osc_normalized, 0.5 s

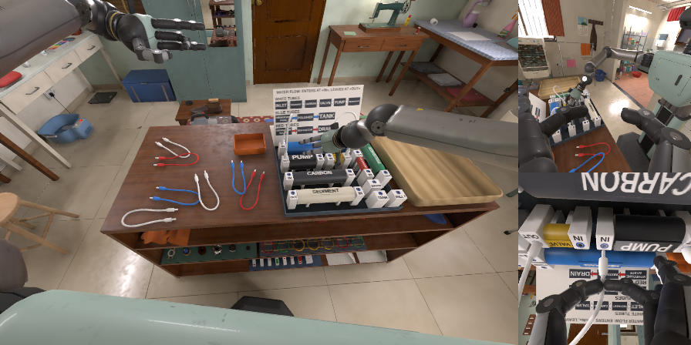R 715 -188 961, 65 12 -75, -25 96 -7, 0, tips 0 -11 130, 23 77 145, 0 6 131, -23 84 143. L 600 235 1312, -32 -93 -17, -95 32 1, 43, tips 0 31 129, 23 -102 129, 0 -29 131, -23 -102 129. Base. Head 6 50. Camera 132 8 1474, 63 6 -77, 10 -100 0

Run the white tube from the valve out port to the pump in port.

[0.009, 0.003, -0.046, 0.015, 0.003, -0.028, 1.00, 0.000, 0.000, 0.000, 0.000, 0.000, 0.000, 0.000, 0.000, 0.000, 0.000, 0.000, 0.000, 0.000, 0.000, 0.000, 0.000, 0.000, 0.000, 0.32, 0.000, 0.000, 0.000, 0.000, 0.000, 0.000, 0.000, 0.000, 0.000, 0.000, 0.000, 0.000, 0.000, 0.000, 0.000, 0.000, 0.000]
